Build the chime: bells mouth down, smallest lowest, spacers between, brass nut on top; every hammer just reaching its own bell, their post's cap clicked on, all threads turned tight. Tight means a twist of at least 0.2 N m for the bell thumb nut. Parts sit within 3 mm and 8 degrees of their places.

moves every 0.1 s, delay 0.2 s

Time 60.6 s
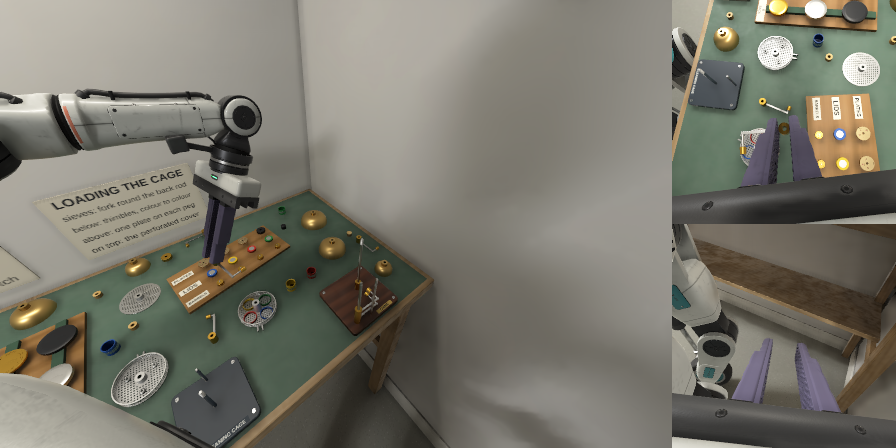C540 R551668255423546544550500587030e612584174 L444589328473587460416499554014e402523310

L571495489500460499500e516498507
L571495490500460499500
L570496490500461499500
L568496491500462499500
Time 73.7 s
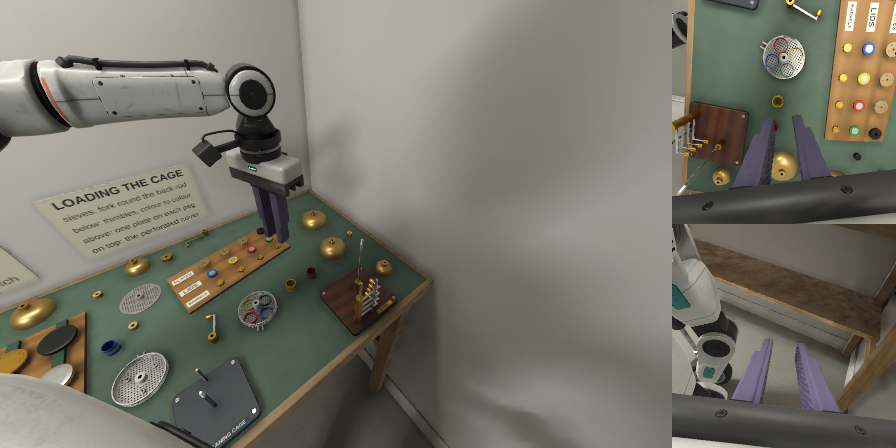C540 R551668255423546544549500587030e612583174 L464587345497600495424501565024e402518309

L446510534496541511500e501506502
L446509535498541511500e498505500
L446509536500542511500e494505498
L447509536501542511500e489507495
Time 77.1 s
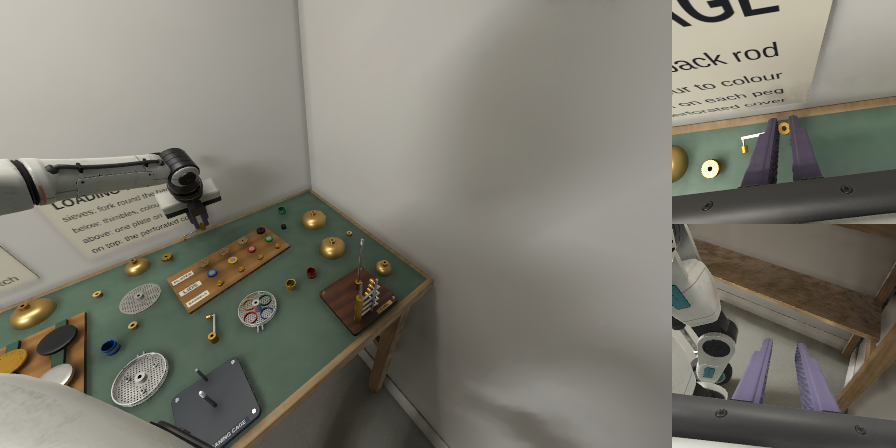C540 R551668255423546544549500587030e612584174 L399611389469588537577500564014e386535299

L540467471499465500500e531480525
L546479466500460501500e539482529
L548486464500458501500e544486529
L550489464499457500500e545491526
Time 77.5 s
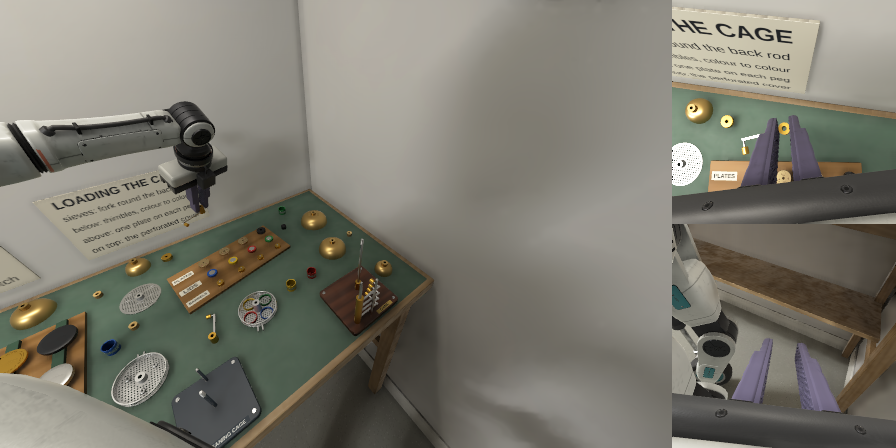C540 R551668255423546544550500587030e612584174 L410595380460588525551499586014e392529304

L551490464499457500500e545489521
L552491463499457500500e544482515
L553489464500457500500e539484510
L553488464500458500500e531496509
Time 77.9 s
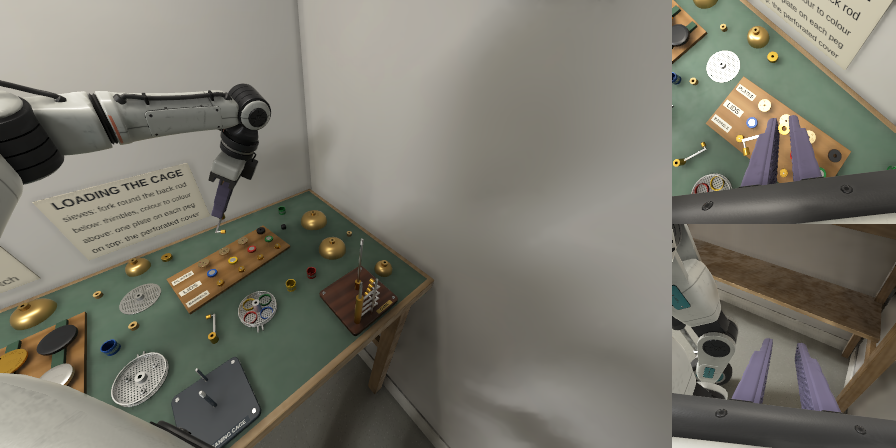C540 R551668255423546544550500587030e612584173 L434588363453588492482500598014e416521316

L554489465500458499500e522503507
L554490466500458499500e516501504
L555490466499458499500e511499502
L556490467499457499500e504497500
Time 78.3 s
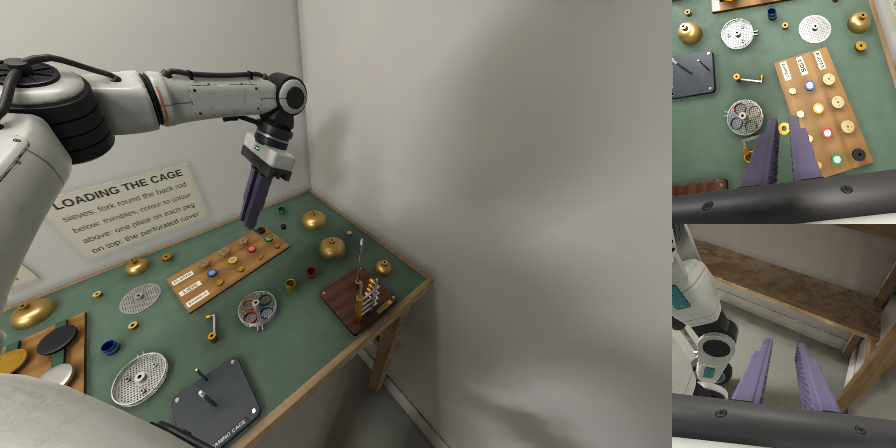C540 R551668255423546544549500587030e612584174 L455584349464588469433499574014e425520319

L556490468500457499500e498496499
L557489469500458499500e493494497
L557489470500457499500e490491495
L557491471500457499500e488490494
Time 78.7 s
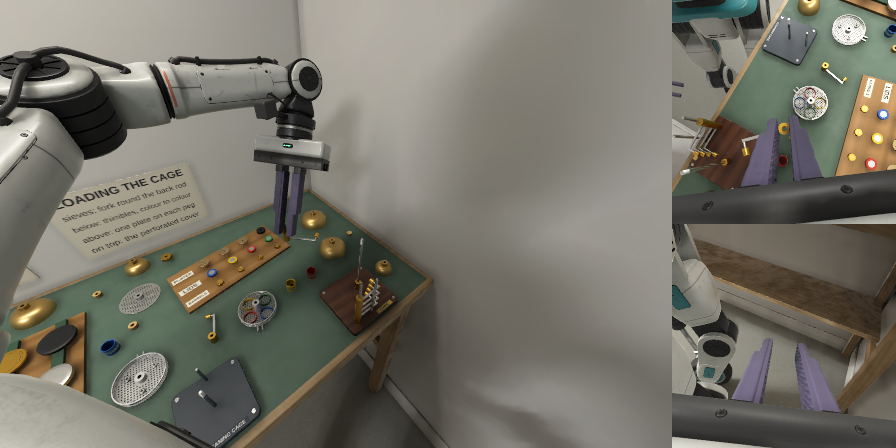C540 R551668255423546544550500587030e612583174 L482578333493588453401499513014e427518318

L554496473500459499500e487491493
L541508480500469498500e490497496
L526521488499480498500e494503499
L513523495499489499500e497505501
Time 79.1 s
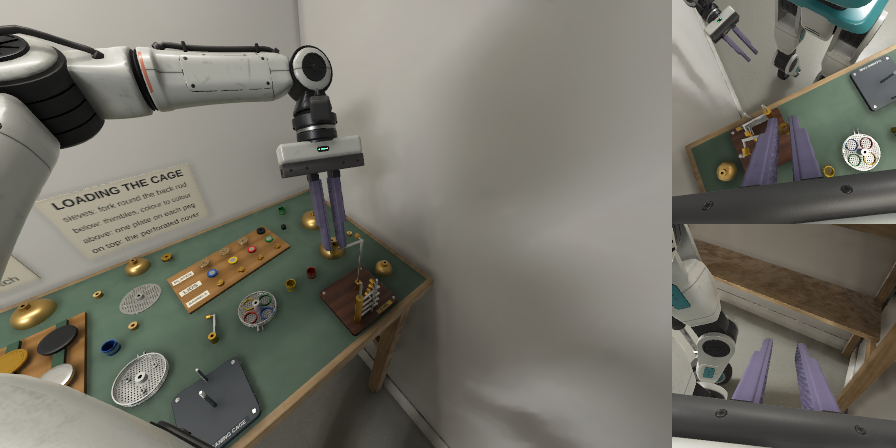C540 R551668255423546544549500587030e612584174 L503576322518588457409499459014e424514317

L504516499e498506502
L501508500
hold
hold
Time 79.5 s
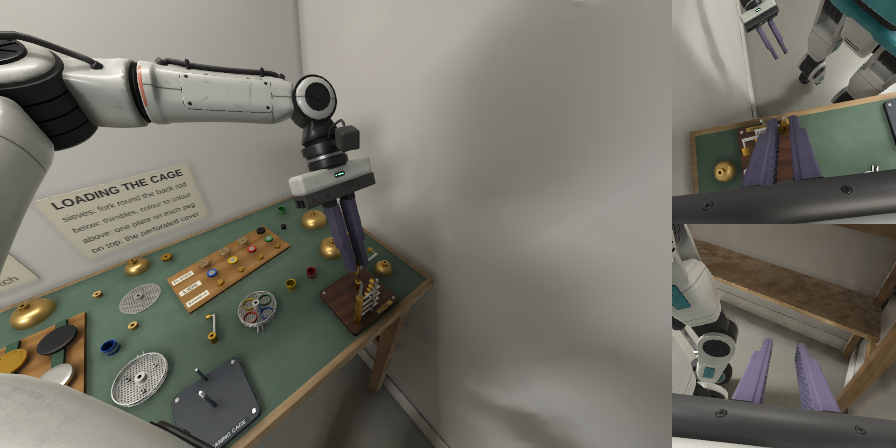C540 R551668255423546544550500587030e612584174 L510583319527588460418499442014e422516317

hold
L505501493501503499500
L509502487501505499500
L507504490
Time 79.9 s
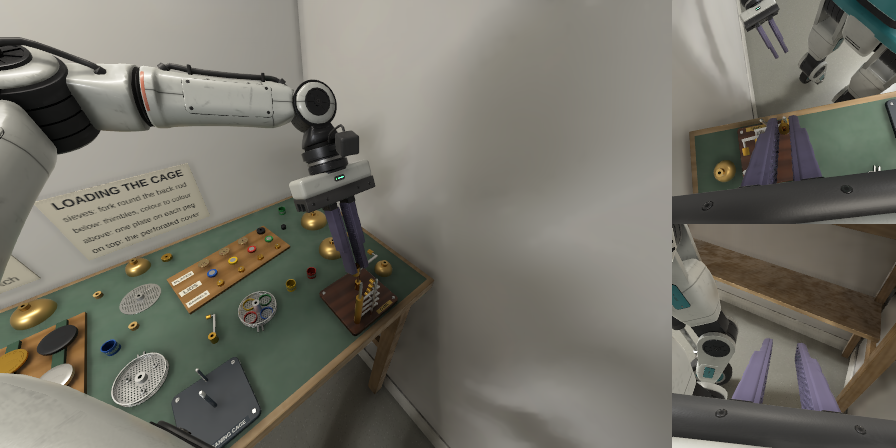C540 R551668255423546544550500587030e612584174 L510584318527588461418500443014e422516317

L502505497500501500500
L500507500
L500509501
L500506500
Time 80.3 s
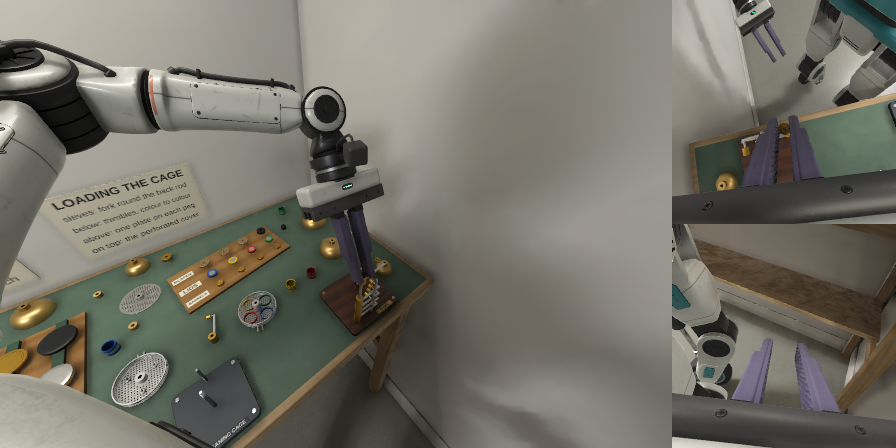C540 R551668255423546544550500587030e612584174 L513587315526588460416501446014e425517318

hold
hold
L500511500500501500500
L500520500500503500500
